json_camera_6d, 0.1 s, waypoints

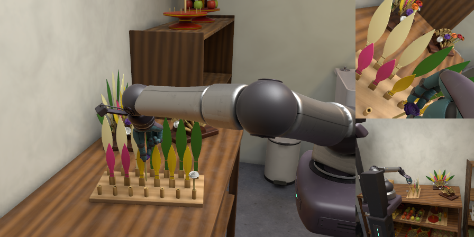R -100 107 1015, 0 93 36, 9 -36 93, 15, tips 12 38 125, 23 69 126, 4 68 125, -10 40 66, -21 39 60. Base. Camera 619, -1 -94 -35
{"arm": {"position": [-0.100, 0.107, 1.015], "rotation": [-0.996, -0.029, 0.088, 0.093, -0.359, 0.929], "gripper": 0.015, "thumb": [0.012, 0.038, 0.125], "index": [0.023, 0.069, 0.126], "middle": [0.004, 0.068, 0.125], "ring": [-0.010, 0.040, 0.066], "little": [-0.021, 0.039, 0.060]}, "base": [0.000, 0.000, 0.000]}

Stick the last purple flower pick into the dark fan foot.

{"arm": {"position": [-0.094, 0.016, 0.993], "rotation": [-0.996, -0.022, 0.084, 0.086, -0.354, 0.931], "gripper": 0.002, "thumb": [0.014, 0.057, 0.118], "index": [0.022, 0.060, 0.125], "middle": [0.004, 0.058, 0.122], "ring": [-0.010, 0.040, 0.066], "little": [-0.021, 0.040, 0.060]}, "base": [0.000, 0.000, 0.000]}
